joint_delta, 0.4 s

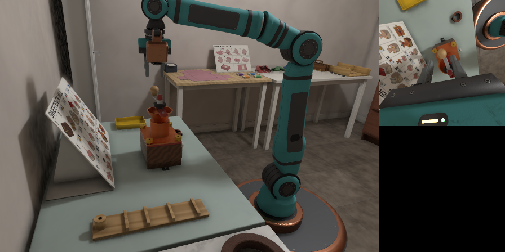R joints 23 -1 84 -2 97 -95, 587 -231 306, 0 -4 -100, -95 31 -1, 43. Base. Camera 957 650 506, -47 -79 -39, -87 50 4

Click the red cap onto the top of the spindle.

R500503484500513500500 B500500500
